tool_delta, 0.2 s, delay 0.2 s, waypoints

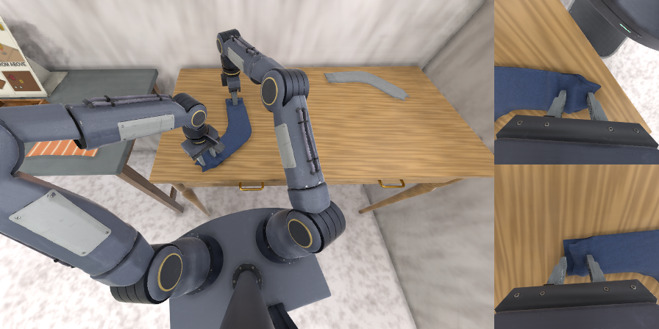R -57 521 624, 0 100 0, 19 0 -98, 38. L -143 523 312, 0 100 0, -69 0 -73, 40. Base. Camera 1344, 0 88 48, 100 0 0

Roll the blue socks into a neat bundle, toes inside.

R514507464500500500513 L499475491500500500522 B500500500
